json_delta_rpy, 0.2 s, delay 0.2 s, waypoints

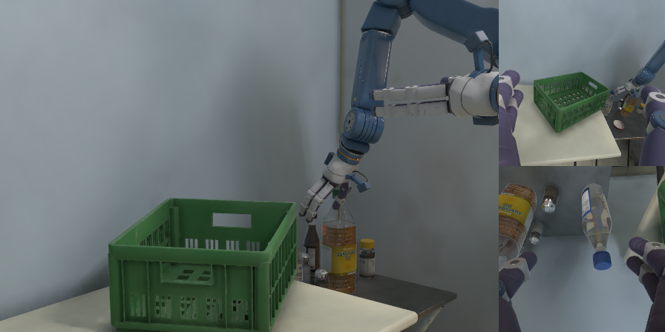R 474 -434 266, 28 -38 -88, 80 60 -1, 100, tips 0 -59 146, 12 58 147, -12 58 147. L 544 254 604, 43 -90 -6, -89 -43 14, 126, tips 0 75 145, 12 -74 147, -12 -74 147. Camera 1017 1355 716, -20 -96 -18, -98 20 -1

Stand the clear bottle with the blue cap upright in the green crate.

{"right": {"position": {"x": 16.7, "y": -2.3, "z": -34.9}, "rotation": {"roll": -0.9, "pitch": -1.0, "yaw": 6.6}, "thumb": {"thumb_x": 0.0, "thumb_y": 0.0, "thumb_z": 0.2}, "index": {"index_x": 0.0, "index_y": 0.1, "index_z": -0.2}, "middle": {"middle_x": 0.0, "middle_y": 0.1, "middle_z": -0.2}}, "left": {"position": {"x": 1.0, "y": 0.6, "z": -0.8}, "rotation": {"roll": 0.0, "pitch": -0.1, "yaw": 0.4}}}
